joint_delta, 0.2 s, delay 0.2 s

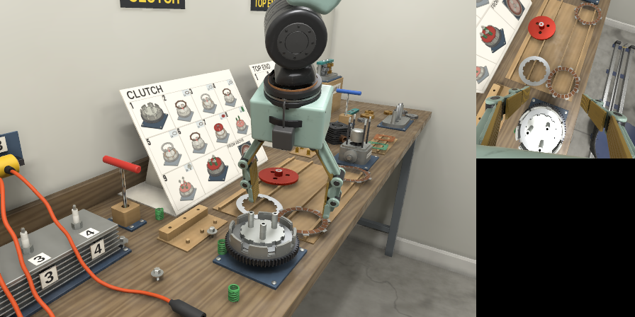R joints 12 42 113 -46 22 -71, 752 -244 904, 9 -29 -95, -98 -21 -3, 135. Torso joints 156. Camera 481 374 1250, 50 -79 -36, -84 -54 2

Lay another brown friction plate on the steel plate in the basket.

R519503543172469673500
